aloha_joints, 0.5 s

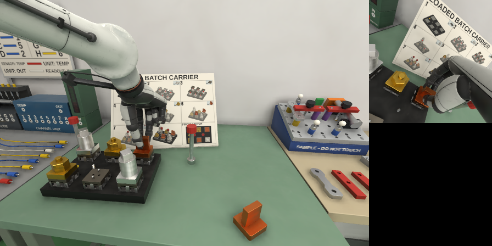R joints 30 8 104 18 46 -61, 611 -218 920, 0 0 -100, 100 2 0, 12, tips 21 49 177, 35 82 178, 9 83 178, -15 61 79, -31 60 72. Torso joints 361. Base. Camera 160 -420 1180, 91 13 -40, 14 -99 -1
[0.527, 0.135, 1.814, 0.311, 0.799, -1.072, 0.09, 0.021, 0.049, 0.177, 0.035, 0.082, 0.178, 0.009, 0.083, 0.178, -0.015, 0.061, 0.079, -0.031, 0.060, 0.072, 0.361, 0.000, 0.000, 0.000]

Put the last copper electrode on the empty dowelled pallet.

[0.525, 0.136, 1.813, 0.308, 0.801, -1.069, 0.22, 0.021, 0.040, 0.177, 0.034, 0.092, 0.178, 0.009, 0.092, 0.178, -0.015, 0.057, 0.090, -0.030, 0.056, 0.081, 0.361, 0.000, 0.000, 0.000]
